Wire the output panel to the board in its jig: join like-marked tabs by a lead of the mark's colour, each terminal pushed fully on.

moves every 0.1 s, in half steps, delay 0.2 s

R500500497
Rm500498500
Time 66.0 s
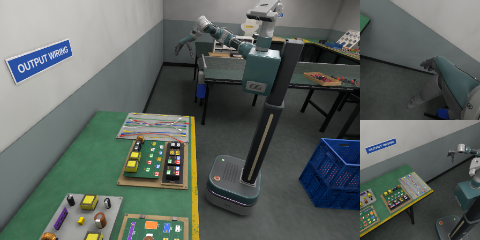C532 R510583575500600500408500539096t515488623i521606624m504606625r487607622l472604602e581558629

Ri498500500m500481499r500489501l500498501
R502498496i496500500m500456485r500458494l502476507
Ri495500500m502445462r502437467l506446496
Rm502459456r503450448l507439468
Ri498500500m502483469l505462455
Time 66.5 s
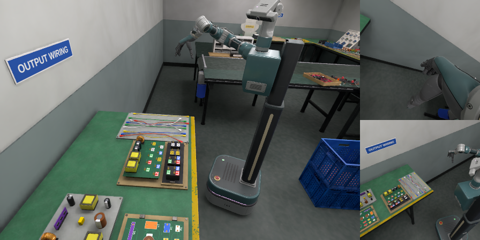C532 R510583575500600500408500539080t515488623i517606624m504561609r488562613l474576609e581558629

Rl501489465
Rm500499494l500500486
Ri500499500m500500496r500501495l500501494
Rt500506501i500494501
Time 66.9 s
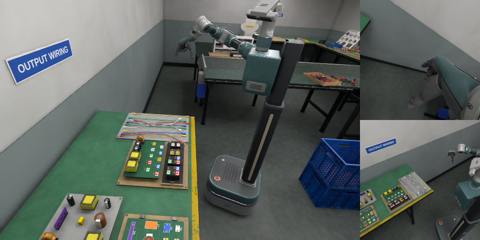C532 R510583575500600500408500539071t515488623i515605624m506544577r490540571l478538563e581558629

Rt500511501i500489501
Rt500512501i500486501r500500499
Rt500513500i500486500
Rt500513500i500487500
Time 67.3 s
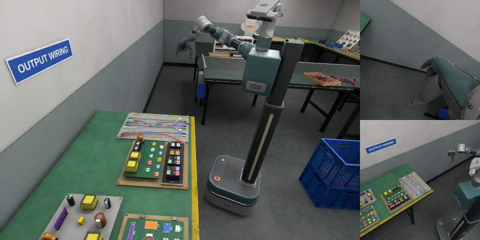C532 R510583575500600500408500539056t515498624i516594625m506544575r490541566l478539560e581558629

Rt500513500i500487500
Rt500513500i500488500
Rt500511500i500488500
Rt500509500i500488500
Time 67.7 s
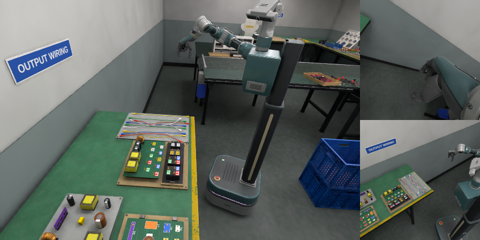C532 R510583575500600500408500539031t515514624i516577625m506544575r490540566l478539560e581558629

Rt500509500i500491500
Rt500509500i499495500
Rt500503499i500496499l500500499
Rt501514496i502483495m500500497r500500498l501501498
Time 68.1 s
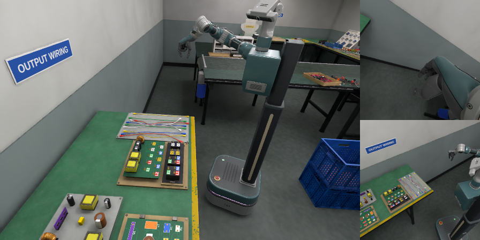C532 R510583575500600500408500539014t515525624i516565625m506544575r490540566l478539560e581558629

Rt500503500i500499500m500500499r500499500l501500500
Rt500507499i500495499r500500499l500500499
Rt501514496i502489496m500500498r500500497l500500498
Rt500499500i500502500m500500501r500500501l500500501
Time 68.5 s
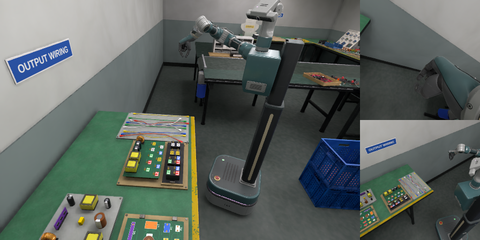C532 R510583575500600500408500539003t516533623i516558624m506544573r490540566l479539559e581558629

Rt499493503i498510503
Rt499491503r500500502l500500502
hold
hold
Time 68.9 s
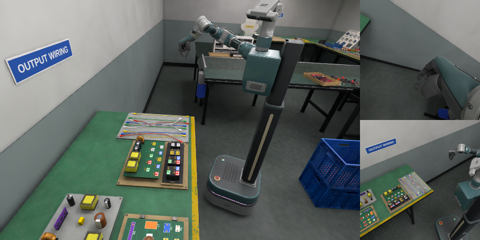C532 R510583575500600500408500539006t515531624i515562625m506544574r490540566l479539560e581558629

Ri500501500
hold
R502498496
R504498495
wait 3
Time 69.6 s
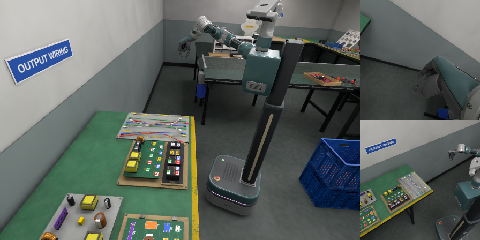C532 R511582575500600500408500539008t515530624i515563625m506544574r490540566l479539560e581558628

R500500497 B500501503
B501502509
B503504518
B504506528
B505508538
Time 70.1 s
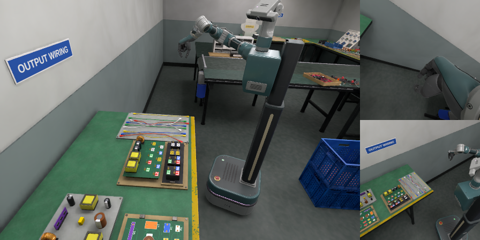C532 R509582571500600500407500537008t515530624i515563625m506544574r490540566l479539560e578558627

B505509546
B506511554
B507512560
B508514567
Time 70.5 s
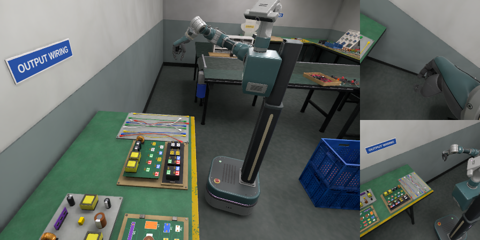C532 R499583552500600500403500524008t515530624i515563625m506544574r490540566l479539560e560558616

B509515572
B509516576
B509517579
B509517582
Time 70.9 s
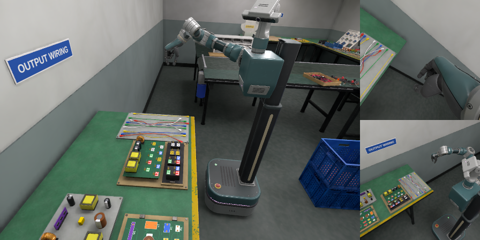C532 R488583520500600500400500503008t515530624i515563625m506544574r490540566l479539560e535558595

B509517583
B509517583
B510517581
B510517580
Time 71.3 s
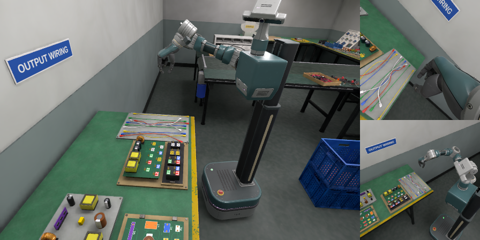C532 R486582480500600500402500479008t515530624i515563625m506544574r490540566l479539560e512558565

B509516577
B508515572
B508514566
B507513561
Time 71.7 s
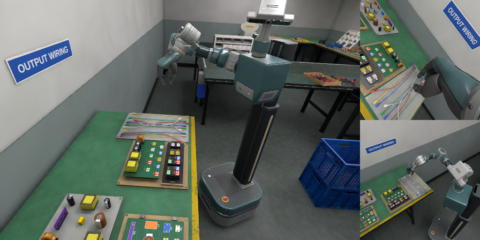C532 R492583444500600500410501457008t515530624i515563625m506544574r490540566l479539560e498558532

B506511554
B505510546
B505508538
B504506529
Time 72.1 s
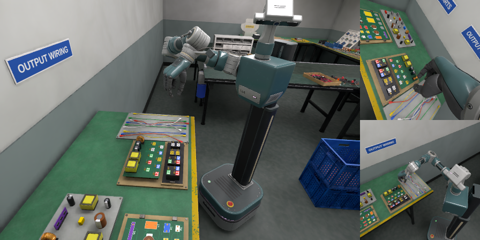C532 R501582419500600500418500443008t515530624i515563625m506544574r490540566l479539560e493558507

B503504520
B501502511
hold
hold
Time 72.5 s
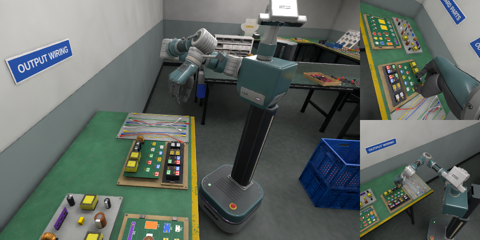C532 R506583409500600500422500438008t515530624i515563625m506544574r490540566l479539560e492558497

hold
hold
hold
hold
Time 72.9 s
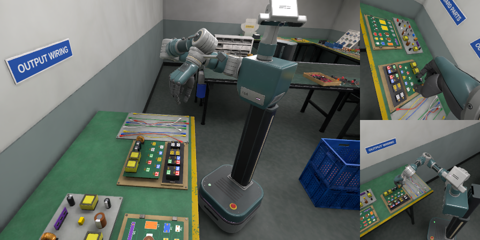C532 R506582410500600500422500438008t515530624i515563625m506544574r490540566l479539560e492558497

hold
R503498500
R503488500e498492501
R503474500e500476503
R504466499e500466500
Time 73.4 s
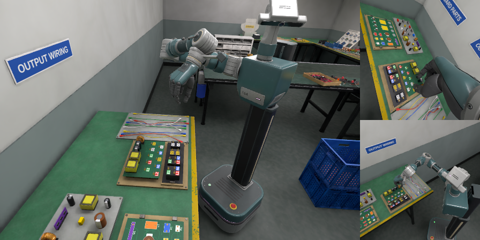C532 R506582410500600500422500438008t515530624i515563625m506544574r490540566l479539560e492558497

R504468499e500470500
R504478499e500480500
hold
hold
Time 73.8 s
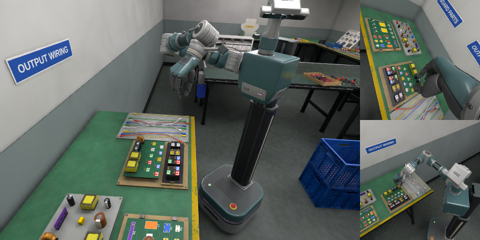C532 R506575409500600500422500438008t515530624i515563625m506544574r490540566l479539560e492551497

hold
R502500499
R502502499500498500500
R499504498499496498500
R496508498497494500500e495524504
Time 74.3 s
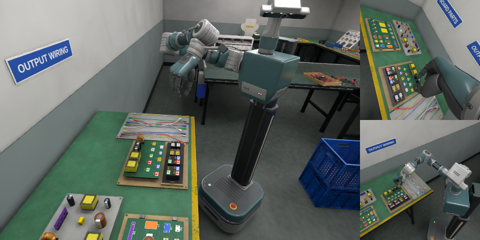C532 R506576409500600500422500437008t515530624i515563625m506544574r490540566l479539560e492551497

R492514496497492500500e492538506
R489520496496490498500e492548509
R484522495496488498500e493552511
R480526497494488499500e494558515
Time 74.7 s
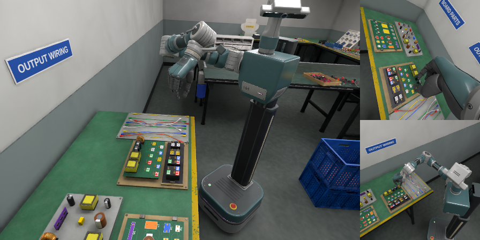C532 R504578409501600499425500433008t515530624i515563625m506544574r490540566l479539560e491558498

R474530500493488501500e495562519
R468536504493486501500
R462540509494486502500e502576526
R455542514494488505500e506588528
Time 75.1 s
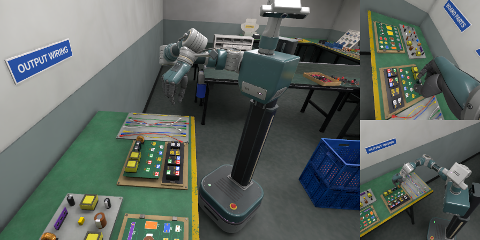C532 R499584408502600495432498427008t515530624i515563625m506544574r490540566l479539560e490570503

R451550518493490508500e511586534
R445554527496492511500e514576545
R443558537497494512500e521578550
R439560545499496516500e525572552
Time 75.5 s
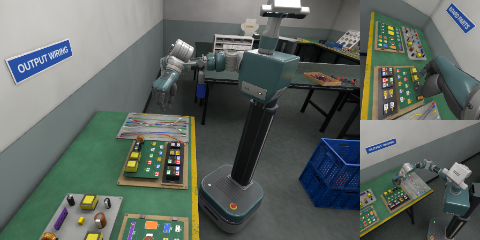C532 R488594412499600490439492421008t515530624i515563625m506544574r490540566l479539560e492588510

R435562553502498519500e530568555
R434564561506498521500e532560558
R435564570509498521500e537556560
R439562578513500523500e538550559
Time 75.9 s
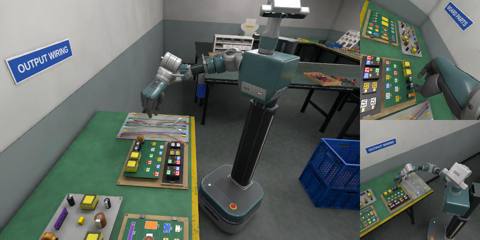C532 R473608422488599491442486420008t515530624i515563625m506544574r490540566l479539560e498602522

R444558584516500523500e541542559
R448554586518500524500e540532558
R452550588521500524500e538526556
R456544587523498523500e537520555
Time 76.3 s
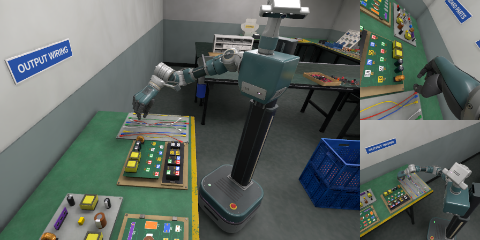C532 R459621440473596500446485417008t515530624i515563625m506544574r490540566l479539560e506611534

R462536585523498523500e536514550
R468530580523498520500e533508546
R474524574522498518500e529504541
R477518566521498517500e525502536
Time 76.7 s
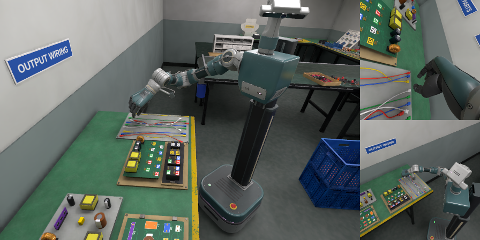C532 R449630459457589515449490415008t515530624i515563625m506544574r490540566l479539560e514614545

R483514556519498515500e522500528
R486510547517498512500e518500524
R490506536512500509500e513498517
R494504525509500505500e508498514
